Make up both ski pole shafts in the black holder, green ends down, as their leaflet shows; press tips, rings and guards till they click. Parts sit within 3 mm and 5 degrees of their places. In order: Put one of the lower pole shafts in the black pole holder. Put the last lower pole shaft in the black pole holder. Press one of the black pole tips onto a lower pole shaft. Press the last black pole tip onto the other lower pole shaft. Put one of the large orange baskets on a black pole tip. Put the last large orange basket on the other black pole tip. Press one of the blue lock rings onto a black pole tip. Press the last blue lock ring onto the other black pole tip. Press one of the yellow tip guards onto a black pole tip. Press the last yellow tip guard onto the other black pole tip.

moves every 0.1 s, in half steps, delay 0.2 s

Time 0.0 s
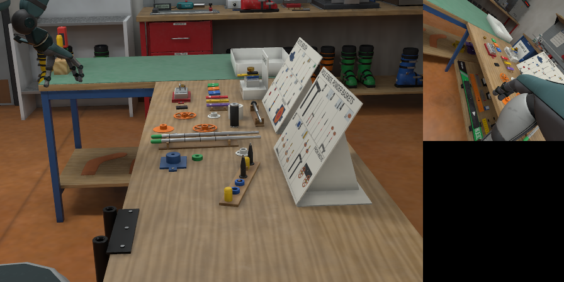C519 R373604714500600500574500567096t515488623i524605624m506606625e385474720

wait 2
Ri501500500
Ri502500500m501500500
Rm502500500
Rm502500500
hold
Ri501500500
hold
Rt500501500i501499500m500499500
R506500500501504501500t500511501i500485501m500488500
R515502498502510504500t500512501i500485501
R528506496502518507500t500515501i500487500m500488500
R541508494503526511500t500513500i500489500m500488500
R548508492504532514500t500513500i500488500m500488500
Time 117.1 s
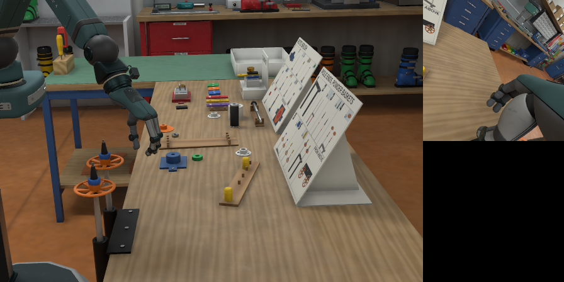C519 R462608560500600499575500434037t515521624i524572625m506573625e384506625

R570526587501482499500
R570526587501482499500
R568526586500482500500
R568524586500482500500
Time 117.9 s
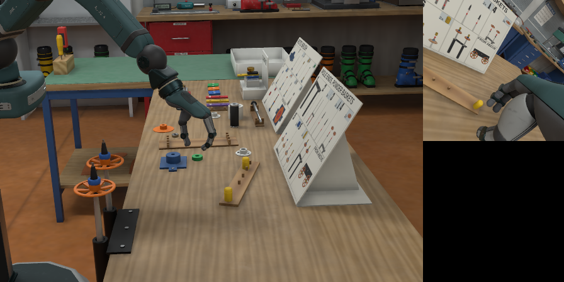C519 R491619596499600500590500457037t515521624i524572625m506573625e400514636

R568524586501484499500
R568524586500482500500
R568524586500482500500
R567526584501484499500
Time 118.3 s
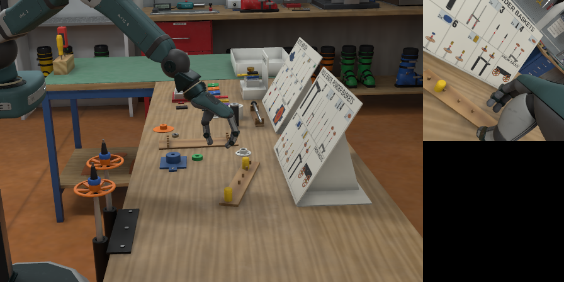C519 R505625614499600500595501469037t515521624i524572625m506573625e408522642

R564524582500486497500
R550518564500490497500
R533512544501494499500
R517506523500496500500
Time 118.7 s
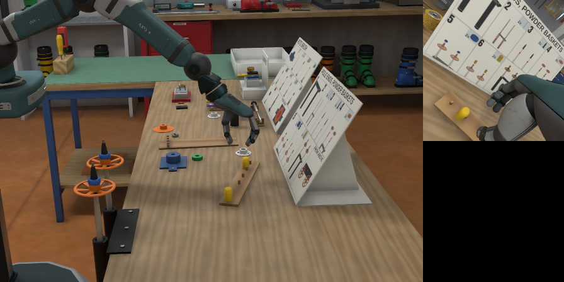C519 R518630630499600500598500479037t515521624i524572625m506573625e416531648

hold
hold
hold
R501512501
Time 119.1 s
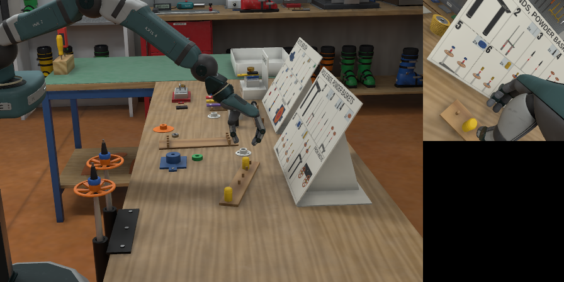C519 R520631633499600500598501481037t515521624i524572625m506573625e417533650

R501528501500500497500
R500546503
R500554503
R501550501
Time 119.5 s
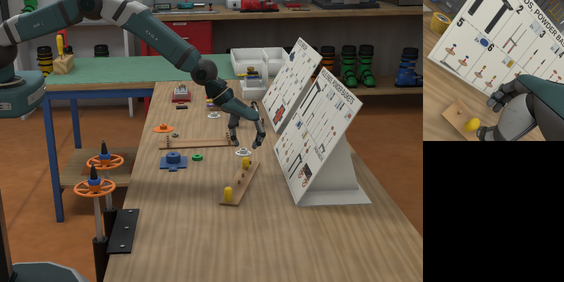C519 R520636634500600500598500481037t515521624i524572625m506573625e418536650

R500542500
R499532499
R500522500
R500512500
